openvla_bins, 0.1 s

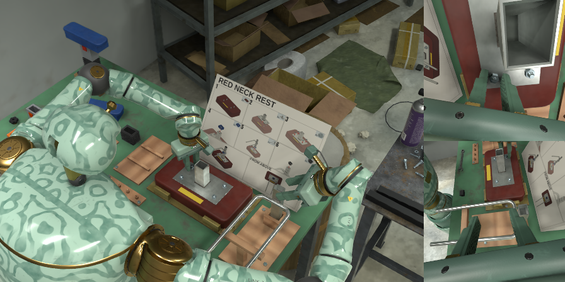R 194 125 1317, -61 19 77, 54 -61 58, 47. L -65 78 1639, 3 70 72, -85 40 -35, 21. Base. Camera 1298, -2 -70 -72

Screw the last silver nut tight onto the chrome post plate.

128 128 128 128 128 128 108 128 128 128 127 99 98 48 128 128 128
